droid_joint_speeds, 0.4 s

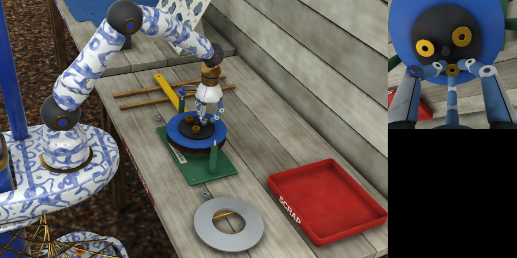R joints 5 30 6 97 -4 54 -40, 541 2 136, 0 0 -100, 72 69 0, 22, tips 0 -19 147, 17 9 147, -17 9 147. Torso joints 495. Base. Camera -60 -1129 1063, 35 71 -61, 91 -40 6

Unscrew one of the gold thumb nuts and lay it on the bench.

[0.36, 0.04, 0.49, 0.01, -0.32, 0.02, -1.95, 0.95, 0.000, 0.000, 0.000, 0.000, 0.000, 0.000, 0.000, 0.000, 0.000, 0.000, 0.000, 0.000, 0.000]
